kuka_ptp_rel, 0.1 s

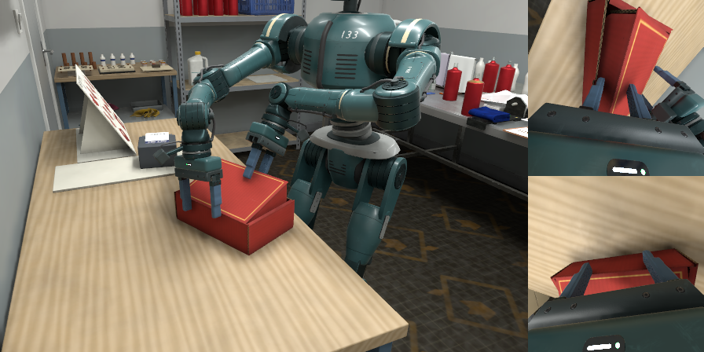R joints 71 6 -73 54 -111 79 43, 592 -6 72, 11 17 -98, 5 -99 -16, 90. L joints 79 20 -97 115 -136 89 10, 441 18 113, 54 1 -84, 84 3 54, 40. Torso joints 424. Base. Camera 1114 659 517, -68 -61 -40, -67 74 1

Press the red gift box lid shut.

R: PTP_REL {A1 0.00, A2 0.04, A3 -0.01, A4 0.10, A5 -0.01, A6 0.01, A7 0.05}
R: GRIP(89.7)
L: PTP_REL {A1 -0.30, A2 -0.13, A3 -0.35, A4 0.71, A5 -0.55, A6 0.47, A7 0.79}
L: GRIP(58.4)
